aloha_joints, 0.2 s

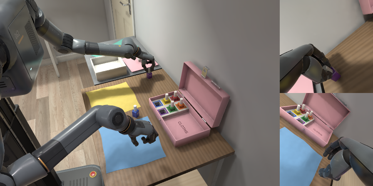R joints -9 36 -32 121 4 -60 36, 459 -185 125, 1 1 -100, 99 16 1, 37, tips 16 20 124, 26 73 125, 6 73 125, -13 40 66. L joints 12 34 -16 73 26 -38 17, 622 405 62, 8 -1 -100, -99 -8 -8, 9, tips 17 -31 124, 24 -58 124, 6 -55 124, -13 -40 66. Torso joints 792. Base. Camera 378 -701 793, 12 77 -63, 98 -19 -5
[0.216, 0.597, -0.274, 1.273, 0.459, -0.664, 0.304, 0.09, 0.017, -0.031, 0.124, 0.024, -0.058, 0.124, 0.006, -0.055, 0.124, -0.013, -0.040, 0.066, -0.156, 0.635, -0.556, 2.109, 0.077, -1.044, 0.621, 0.38, 0.016, 0.020, 0.124, 0.026, 0.073, 0.125, 0.006, 0.073, 0.125, -0.013, 0.040, 0.066, 0.792, 0.000, 0.000, 0.000]

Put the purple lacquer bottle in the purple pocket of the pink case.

[0.210, 0.606, -0.268, 1.301, 0.460, -0.683, 0.309, 0.00, 0.018, -0.040, 0.122, 0.024, -0.055, 0.123, 0.006, -0.051, 0.123, -0.013, -0.040, 0.063, -0.156, 0.635, -0.556, 2.109, 0.077, -1.044, 0.621, 0.39, 0.016, 0.020, 0.124, 0.026, 0.073, 0.125, 0.006, 0.073, 0.125, -0.013, 0.040, 0.066, 0.792, 0.000, 0.000, 0.000]
